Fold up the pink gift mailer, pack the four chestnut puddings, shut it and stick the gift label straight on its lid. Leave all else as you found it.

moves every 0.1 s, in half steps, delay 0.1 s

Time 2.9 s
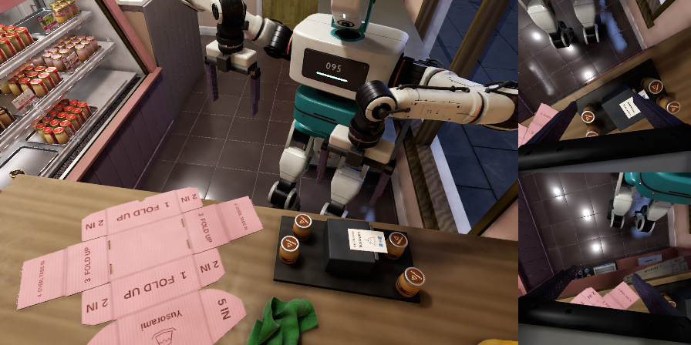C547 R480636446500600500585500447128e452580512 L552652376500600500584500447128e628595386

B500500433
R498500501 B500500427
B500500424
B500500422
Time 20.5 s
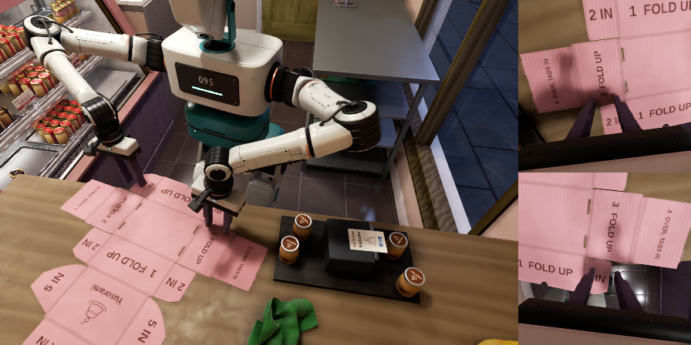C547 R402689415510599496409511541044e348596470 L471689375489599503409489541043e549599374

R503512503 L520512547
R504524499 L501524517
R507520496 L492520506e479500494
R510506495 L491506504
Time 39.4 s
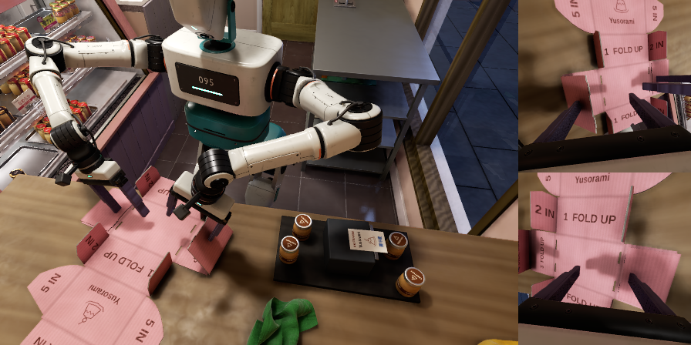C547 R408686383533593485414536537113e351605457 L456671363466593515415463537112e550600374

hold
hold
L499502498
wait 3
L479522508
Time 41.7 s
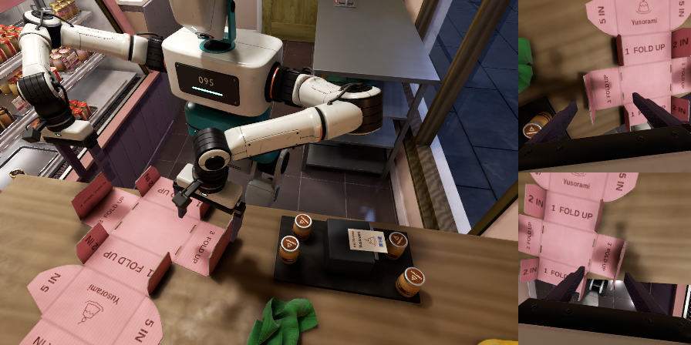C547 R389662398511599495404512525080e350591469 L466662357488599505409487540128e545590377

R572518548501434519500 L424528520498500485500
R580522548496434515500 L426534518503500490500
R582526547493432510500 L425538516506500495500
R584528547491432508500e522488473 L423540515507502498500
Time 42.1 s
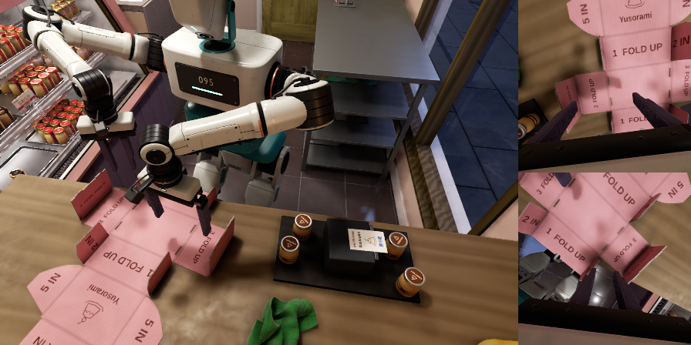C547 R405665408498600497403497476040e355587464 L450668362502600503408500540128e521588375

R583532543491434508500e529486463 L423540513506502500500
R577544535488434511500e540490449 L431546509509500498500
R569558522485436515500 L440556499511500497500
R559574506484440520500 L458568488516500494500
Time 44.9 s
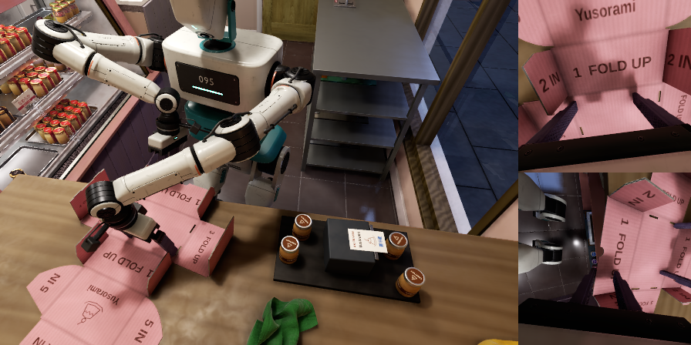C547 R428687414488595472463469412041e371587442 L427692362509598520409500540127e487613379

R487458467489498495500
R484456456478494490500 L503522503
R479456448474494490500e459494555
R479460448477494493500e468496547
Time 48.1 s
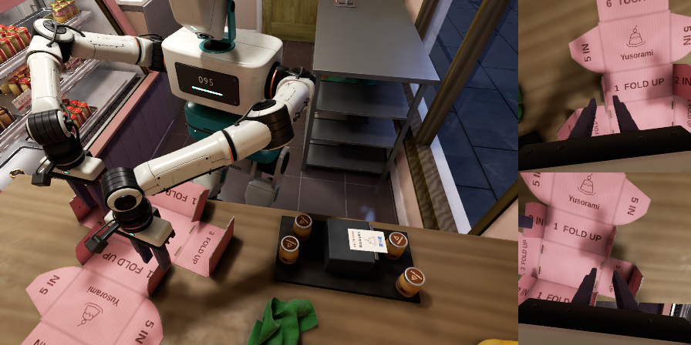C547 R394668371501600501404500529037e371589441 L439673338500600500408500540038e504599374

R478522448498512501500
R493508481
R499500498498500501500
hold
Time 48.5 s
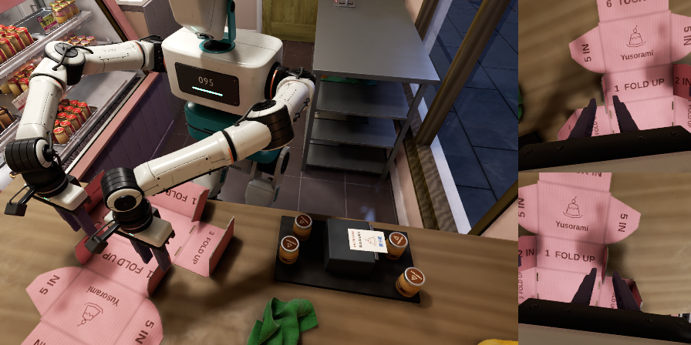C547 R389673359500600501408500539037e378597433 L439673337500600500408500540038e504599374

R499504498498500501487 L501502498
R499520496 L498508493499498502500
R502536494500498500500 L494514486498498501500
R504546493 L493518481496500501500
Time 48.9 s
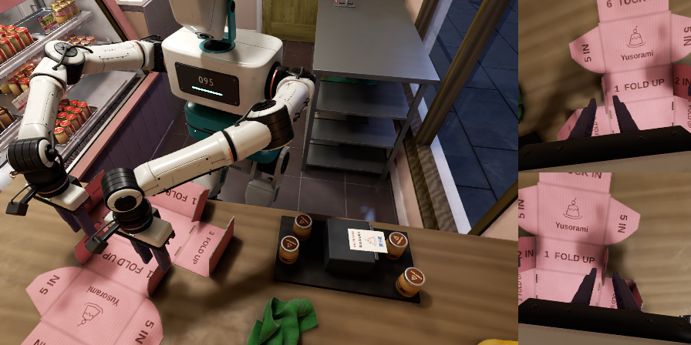C547 R389675359500600499408500540037e377597433 L439674337499600499408499539038e504600374

R502544492 L495516482496500501500
R501526496 L497510489
R501508498
hold
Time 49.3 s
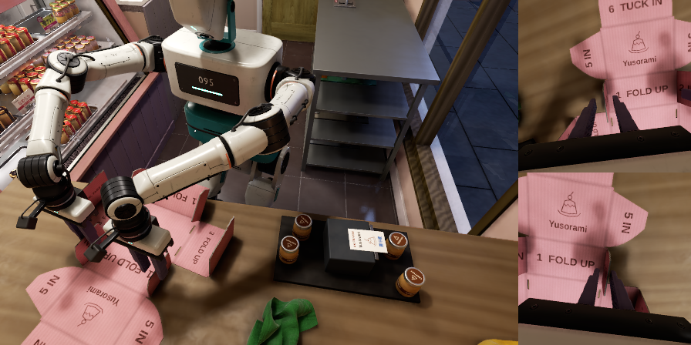C547 R389683358500600500408500539024e378602431 L438677334499600497408500539038e502602374

R500500500500500500476
hold
hold
hold
hold
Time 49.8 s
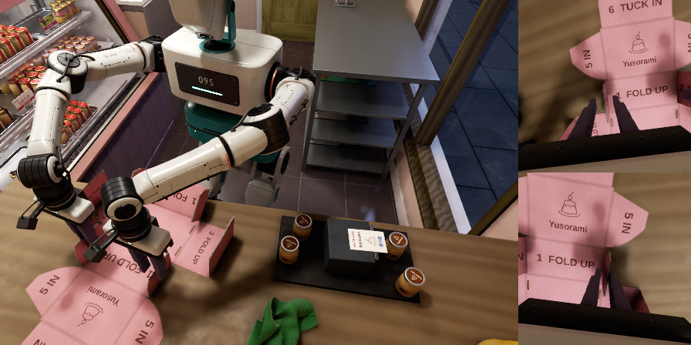C547 R389683358500600500408500539007e378602431 L438677333499600497408500539038e502602374

hold
R500500500498500501500 L500500500500500500492
R500496500486500506500
R500490500474500511500
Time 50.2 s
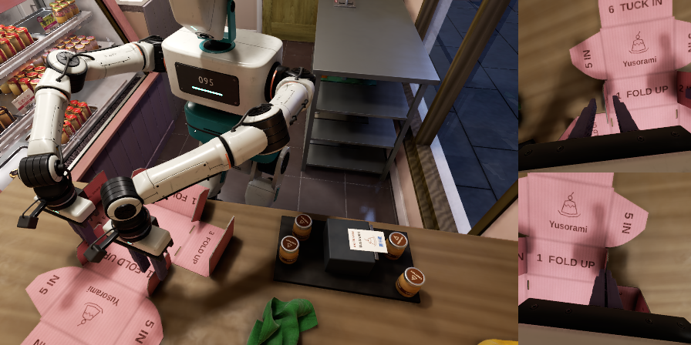C547 R390683358499600498408500539002e378602431 L438677333499600497408500539038e502602374

R500488500469500514500
R500490500467498513500 L498500501
R500490500467498513500
R499492502467500513500e477474535
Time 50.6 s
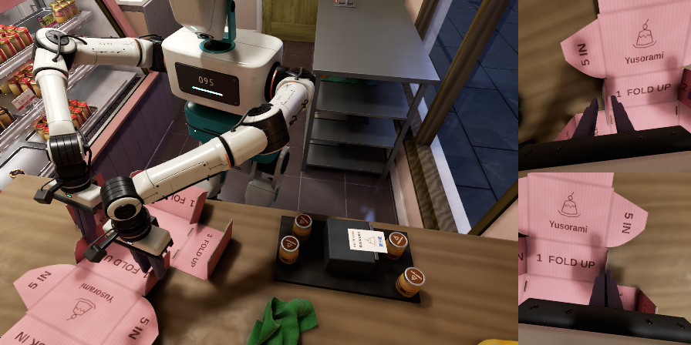C547 R390680358489596475408500539002e371592440 L438677334499600497408500539030e502602374

R500492500467500513500e475490530
R502494501467500513500e476498524
R501496502466500515500e477506521
R501496502466500515500e475518516
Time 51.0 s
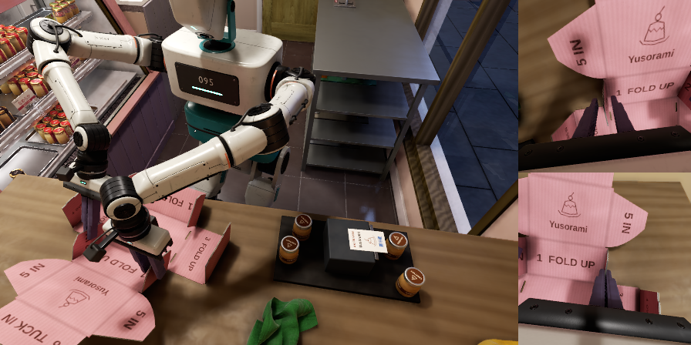C547 R390679359480586453408500539002e366589446 L437677334499600497408500539030e502602374

R502498501467498513500e474532509 L498500499
R500498500467500513500e474542505
R498498501465500515500
R499500502467500513500
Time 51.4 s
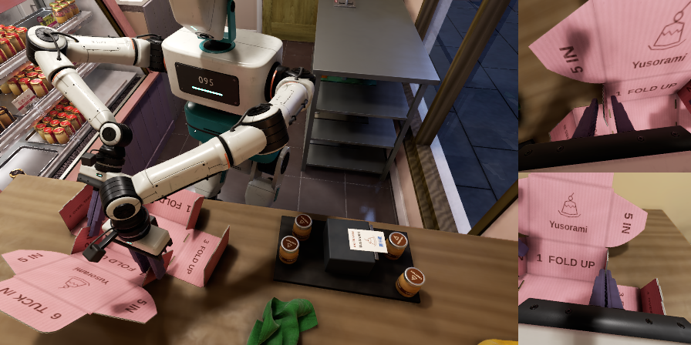C547 R391678360472569433408500539002e361594449 L437677334499600497408500539030e502602374

R500500500479500508500
L499500502
hold
L500500500500500500470
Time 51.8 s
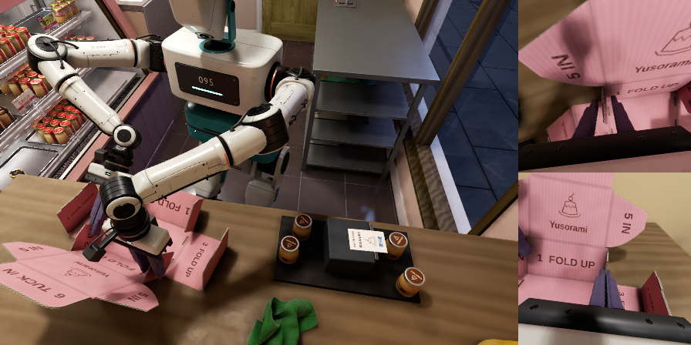C547 R391678360469559426408500538002e359600448 L437677334499600497408500539030e502602374

hold
hold
hold
hold
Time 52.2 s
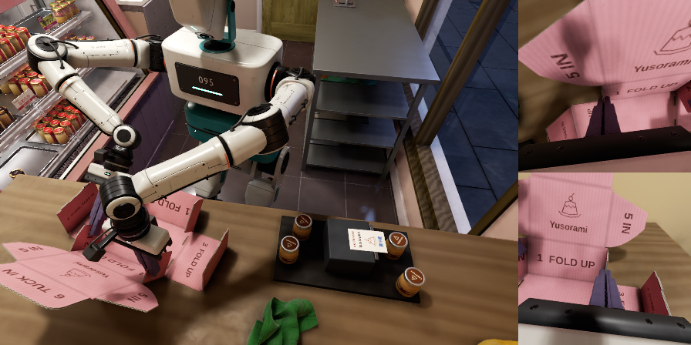C547 R391678360470559426408500538002e359600448 L437677334498600497408500539002e502602375

hold
R498500501499502502532
hold
R498500499
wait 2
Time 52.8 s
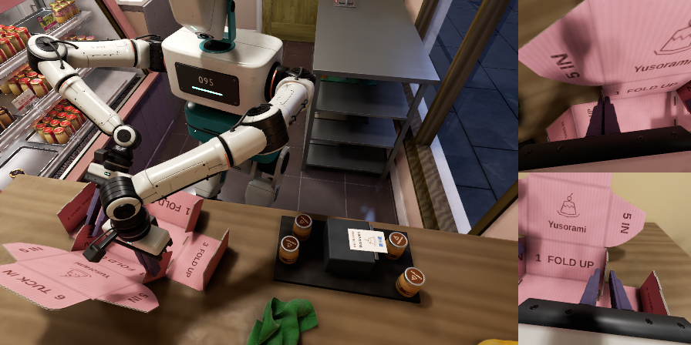C547 R390678360469559426408500539032e359600448 L437677334499600498408500539002e502602374

L498500499498500501500
R501498504500500500508 L498500499496500501500
R508482531500502500500e499482510 L501500504484500506500
R514470558500506500500e498472516 L505498512472500511500
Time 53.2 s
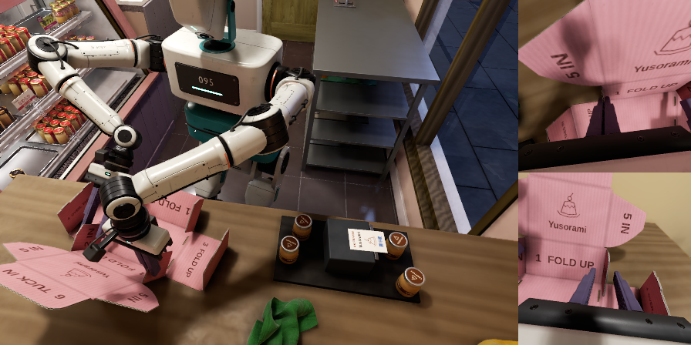C547 R391678360469559426408500539042e359600448 L437677334499600497408500539002e502602374

R517476563496508501500e500486506 L510498517467500513500e564446502
R514494554490508505500e505506489 L508500517469500514500e550450508
R512512545485506510500e515526471 L505502518469500512500
R514522539480506511500e523542457 L507502521470500510500
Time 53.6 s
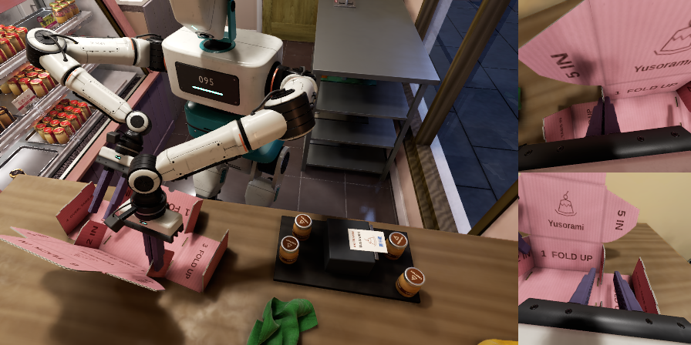C547 R394673372464556425410500543042e359597449 L438676337489596475408500538002e515591375

R514524537478506510500e532550447 L509504519471502508500e518476509
R512524539478506512500e549544439 L507506519469502506500e510492503
R512526539478506512500e579526427 L505508518466502501500
R513522535478506510500e589518428 L504510516470502496500
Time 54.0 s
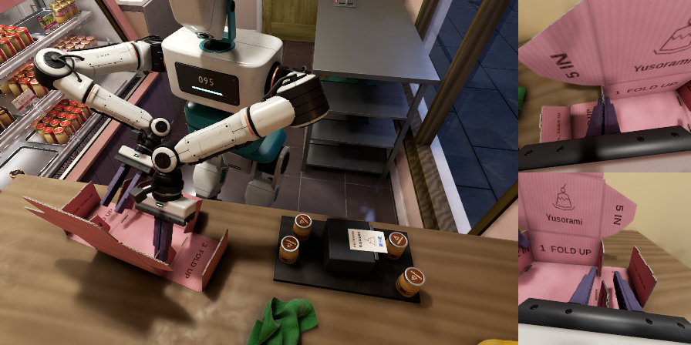C547 R397678381457540419412499547042e366606438 L440676341481586453408501539002e520586377

R507510521486504506500e560514457 L504508509481502493500
hold
R498502499 L505508497497500489500
hold
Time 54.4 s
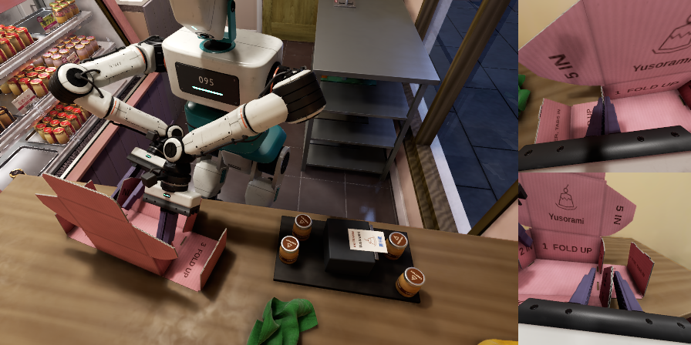C547 R399681386453529416413500549042e379609428 L440677344479579442408504539002e518584378

hold
hold
R490510493499500502500e507496496
R482516484499500502496e514486494
R482504474505498497500e502464507
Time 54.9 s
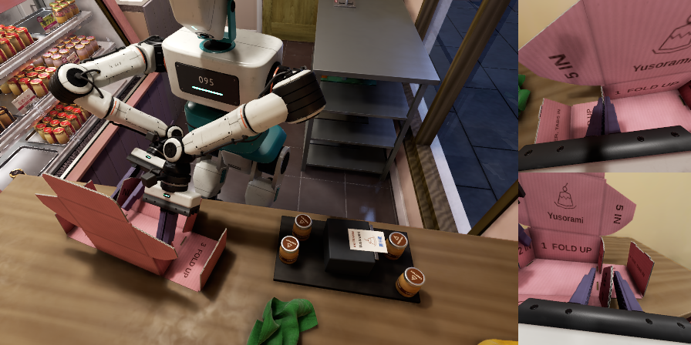C547 R398682386453528417413500549042e379609428 L440677344479579442408504539002e518585378

R486492469513496491500
R487494465520496489500e452446544
R490504464527494487500e443462554
R492510464529492487500e442474556
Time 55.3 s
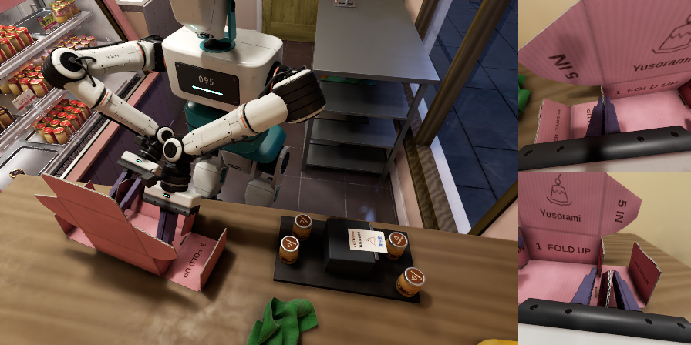C547 R395682379456538418412500547038e375599433 L440677344478579442408504539002e518585378

R492514464527490487492e448488552
R493518465529490487500e456496544
R495516465526490489500e470500533
R500510479514494494500e485502516
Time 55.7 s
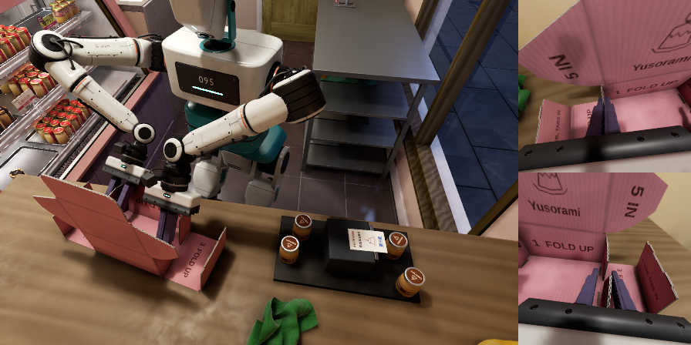C547 R393684372467558426409500541030e364595444 L440677344479579442408504539002e518584378

R500504492505498497500
hold
R499500498500502500479
hold
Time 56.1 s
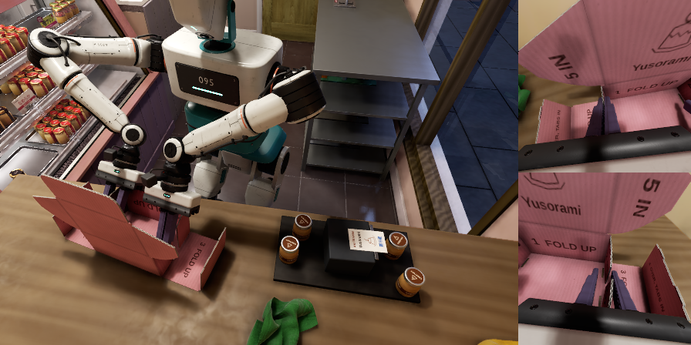C547 R393685369471565429407500538030e362595447 L440677344478579442408504539002e518585378

hold
hold
hold
hold
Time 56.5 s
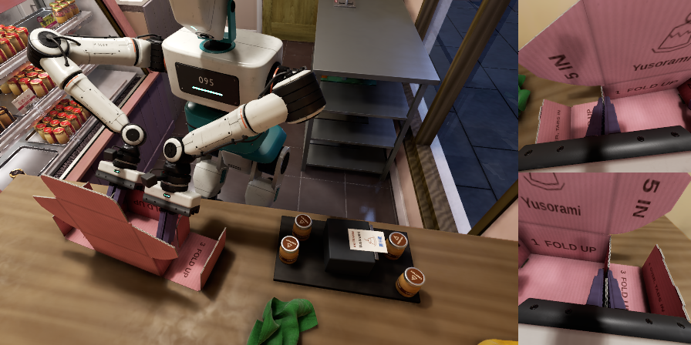C547 R393685369471564429407500538007e362595447 L440677344478579442408504539002e518585378

R497502497
R494506486504500499500e494510500
R490510476509500496500e489518503
R492510483e494514500
Re501506498
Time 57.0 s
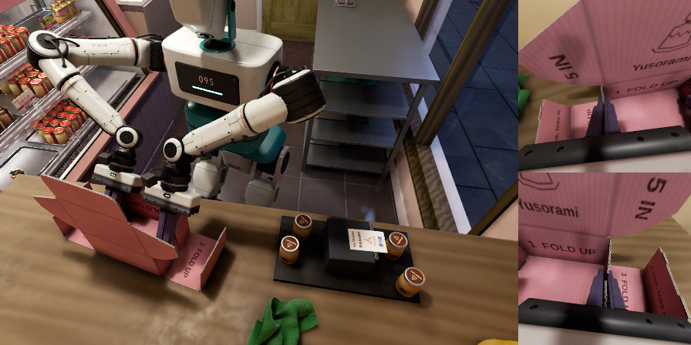C547 R392686366473568432407501538007e361597447 L440677344478579442408504539002e518584378

hold
R498502499501502502493
hold
R499502498
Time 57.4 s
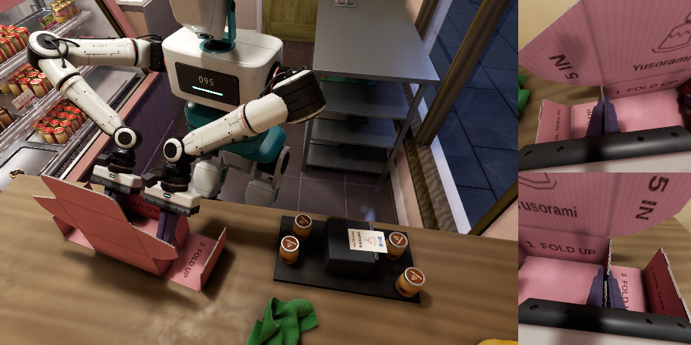C547 R392686366473569433407500538007e360597447 L440677344478579442408504539002e518585378

hold
R496502499499502502500
hold
hold
L504508501499500489532
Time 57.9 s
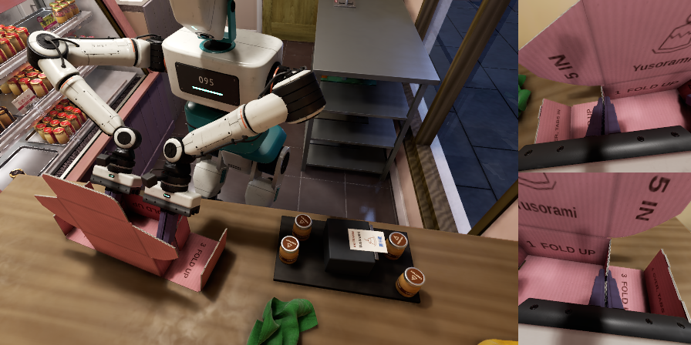C547 R392686366473569432407501537002e360597448 L440677343479578442408504539002e518585378

hold
hold
hold
hold
hold
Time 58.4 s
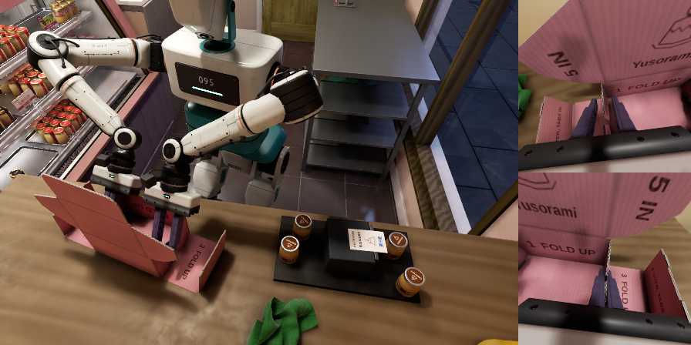C547 R392686366472569433408500538002e360597447 L440678344481579442408506539034e517585378

L503494503
L514464525504500501500
L527434545509498505540
L541428537519498514540
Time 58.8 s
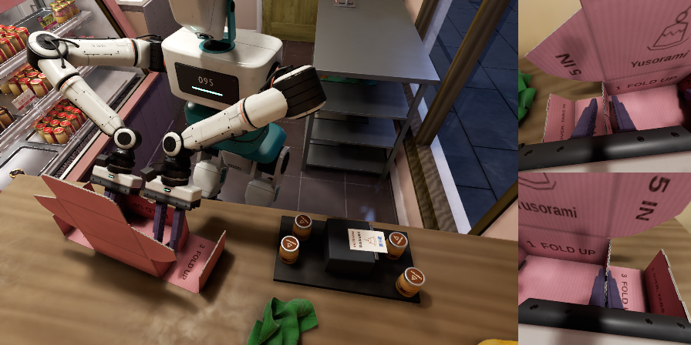C547 R392686366472569433408500538002e361597447 L442672347481580443408506539034e518583379

L552440513528500525540
L562458478534502533540e666532508
L567472455536504540540e666564514
R501502498 L565488446536504542540
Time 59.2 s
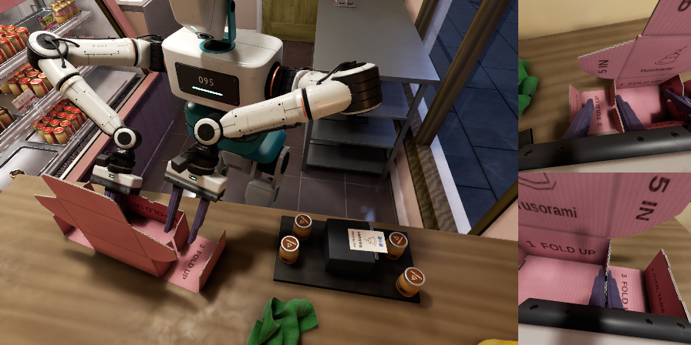C547 R392686366473569433408500538002e360597447 L454660348464585461410479538062e546582381

L557506446532504540527
R498502499497500495500e487516509 L534542454524504540500
R498502501495500488500e472526523 L514580467517502536500
R496502501492500485500 L496600484508500521500
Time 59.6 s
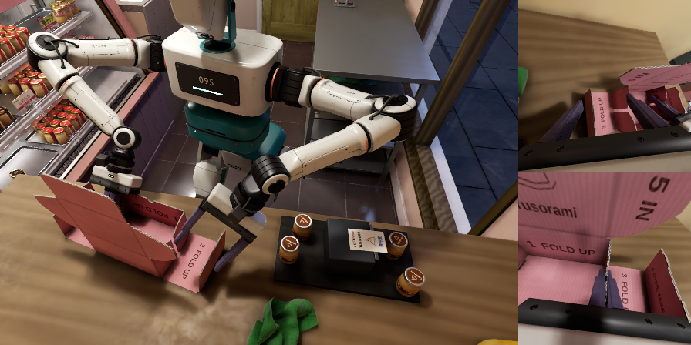C547 R392686366474569432408503538002e359598448 L464666337438576480423445532100e571602384

R496502501494500486500e471528529 L482598499504498509500
R496502501495500490500 L456562515
R498502499497500497500 L439518524500500500528
R501502498501500504500 L448478522
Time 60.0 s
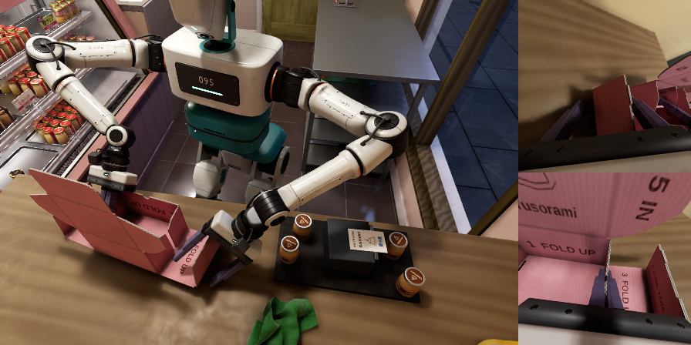C547 R391686366480568430408512538002e354603454 L458682338432571482427438530100e569610381

R502502499502500509500 L466454515498500499500e478464496
R502502499502500509500 L469446514
R502502499504500509500 L463448514
R505502497504498509500 L457450519
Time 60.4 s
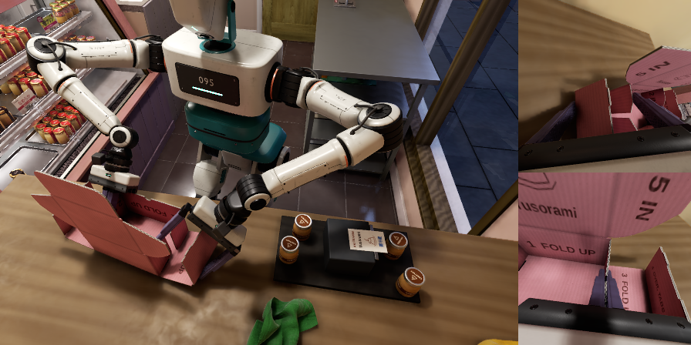C547 R391686366475568431408505539002e356602452 L450673341433572481427439530128e563604379

R506502495502498509500 L457454519
L457460519503500505500
R502502499 L456466516504500509500
L455470518506500516500
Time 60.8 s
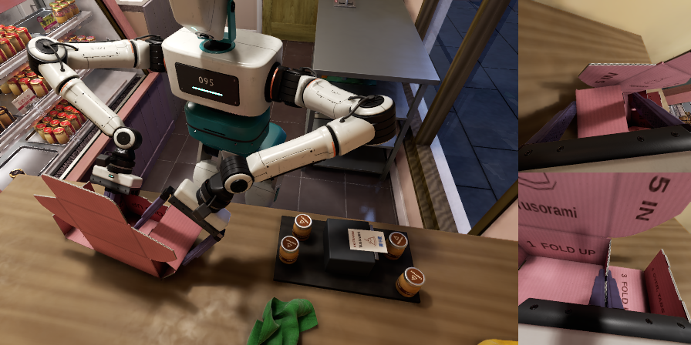C547 R392686366472568433408500538002e358601449 L441663345431570482428437529128e557598378

L458476517508500521460
L481498507506500514460
L507518496503500505460
L521528492
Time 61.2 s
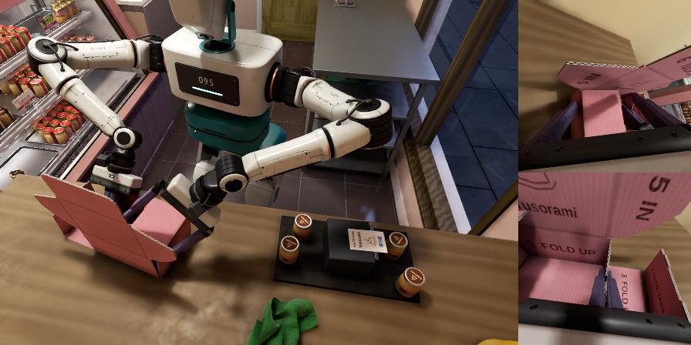C547 R392686366472569433408500538002e358601449 L435660347424564485435429527121e556599377

L522526490498502499460
L512516495499502498475
hold
L500500500
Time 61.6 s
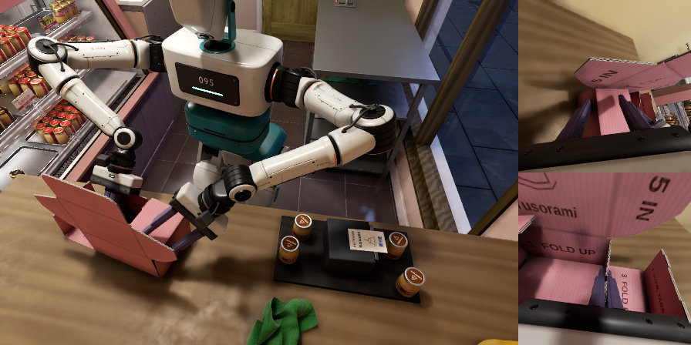C547 R392686366472569433408500538002e358601449 L438665346425564485435429527064e559603377

hold
hold
hold
L488508505491500474500e449444496
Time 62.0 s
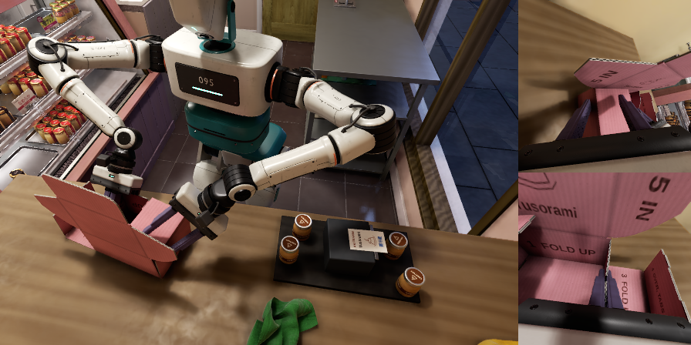C547 R392686366472569433408500538002e358601449 L438665346425564485435430527064e559603377

L481516507478500448500
L482516505473500436500
L491518502473498436500
R501502498499500502500 L496518501473498436500
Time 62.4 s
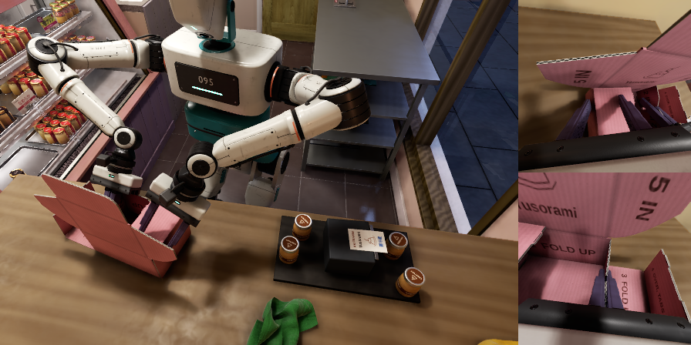C547 R392686366472569433408500538002e358601448 L435668347453584474414463536064e540588376

L496518501473498440486
L499520498474498468500
L504522493476500495500e476502504
L507524491477502508500e508518488
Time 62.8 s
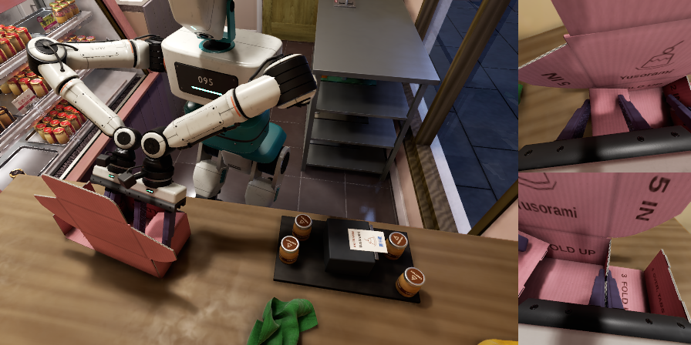C547 R392686366472568433408500538002e358601448 L435672347483588456407501538052e514579382

L505526491478500510482e512528481
L508534488488500507500e513538475
L506546487497502503490e515550471
L510550478502500501489e513546477
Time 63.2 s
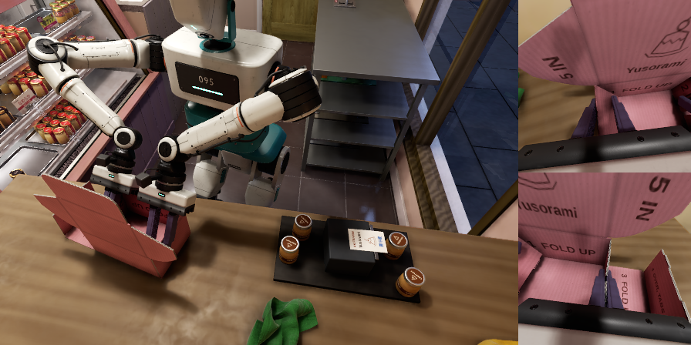C547 R392686366472568433408500539002e358601449 L437677344478580445408501538025e516584378

L514552479502500501490e510544480
L511538482e508532486
R500502500 L507524491501498498500e500518492
L503526497e493516494
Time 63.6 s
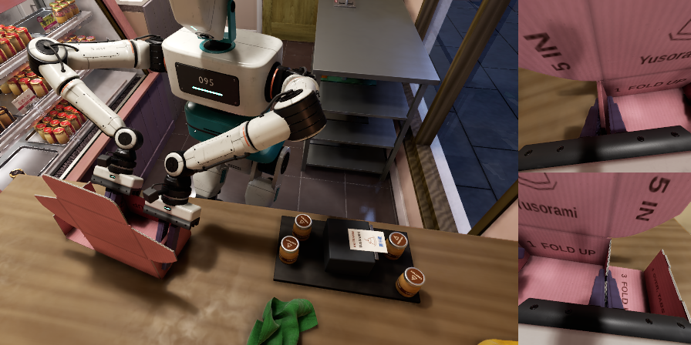C547 R392686366472568433408500539002e359601448 L438685341476580446408499539014e519592374

L503540497e490522493
L505534497
L505526497501500498486
hold
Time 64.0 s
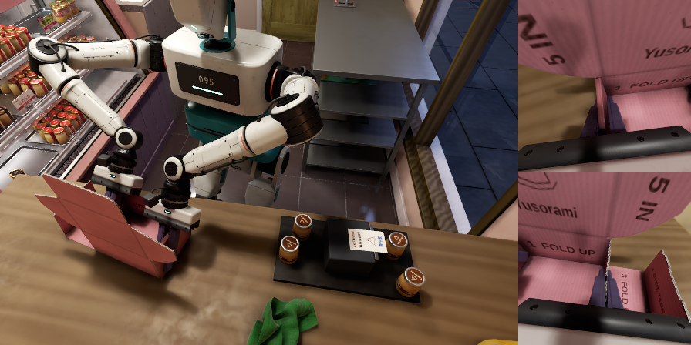C547 R392686366472568433408500539002e359601448 L438688342478582447408500538014e518595373

hold
hold
hold
hold
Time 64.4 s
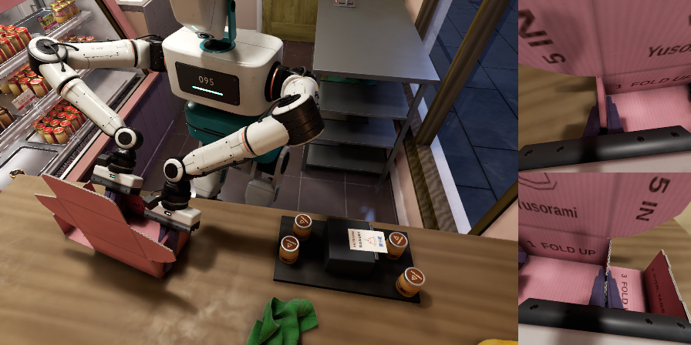C547 R392686366472568433408500539002e358601448 L439689342478583449408499539009e518595373

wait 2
L502526494
L502536494e497534489
L504538495
L504538493493498502523
